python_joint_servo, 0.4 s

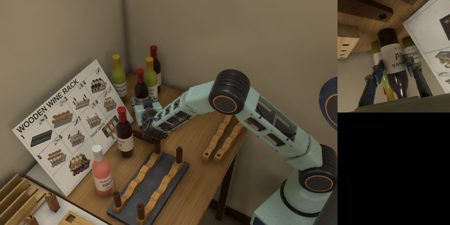R joints -35 46 -10 99 -103 46 -35, 719 115 94, 82 -42 -38, 45 89 -1, 57. Torso joints 307. Base. Camera -145 724 1070, 53 -47 -71, -65 -76 0
arm.servo_j([-0.606, 0.811, -0.182, 1.723, -1.803, 0.798, -0.610])
arm.gripper.move(0.057)
torso.move(0.307)
base.move(0.000, 0.000, 0.000)

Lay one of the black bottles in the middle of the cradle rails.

arm.servo_j([-0.607, 0.707, -0.181, 1.734, -1.733, 0.787, -0.736])
arm.gripper.move(0.045)
